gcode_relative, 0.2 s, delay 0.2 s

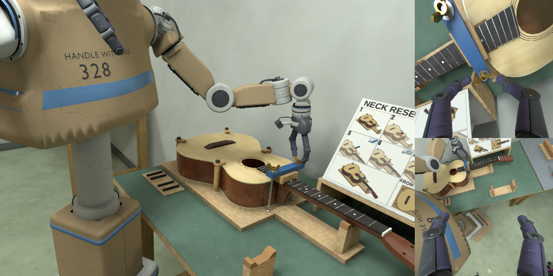R 232 -164 586, 32 46 -83, 69 -71 -13, 126, tips 0 -74 146, 0 74 147. L 484 452 194, 9 3 -100, -57 82 -3, 47, tips 0 32 146, 0 -31 147. Base. Camera 579 -573 612, -37 86 -35, 91 41 4

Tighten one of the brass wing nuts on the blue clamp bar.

T2 G91 G1 X-0.6 Y-0.4 Z-0.5 A-2.1 B-0.4 C22.6 S46.4
